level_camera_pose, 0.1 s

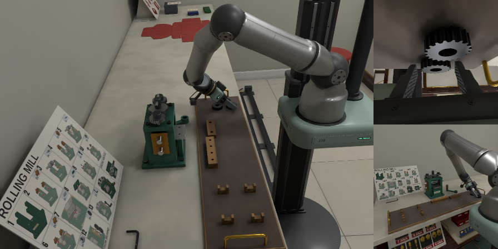R 140 688 1158, 68 71 19, -27 0 96, 58. Base. Camera 718, -4 56 83, 100 7 0
R535672539568571519473500596058 B500500500

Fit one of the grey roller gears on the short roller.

R535672540
